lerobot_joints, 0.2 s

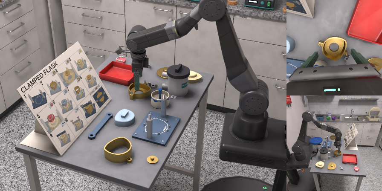R joints -1 34 79 0 67 -8, 573 -57 69, 0 0 -100, 15 -99 0, 110. Torso joints 368. Camera 141 1516 1063, 21 -81 -55, -97 -25 -1
{"j1.pos": -0.8, "j2.pos": 34.2, "j3.pos": 79.2, "j4.pos": 0.2, "j5.pos": 66.5, "j6.pos": -7.8, "grip.pos": 100, "t1.pos": 368.2}

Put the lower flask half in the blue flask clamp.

{"j1.pos": -0.8, "j2.pos": 34.9, "j3.pos": 79.9, "j4.pos": 0.2, "j5.pos": 65.2, "j6.pos": -7.8, "grip.pos": 100, "t1.pos": 368.2}
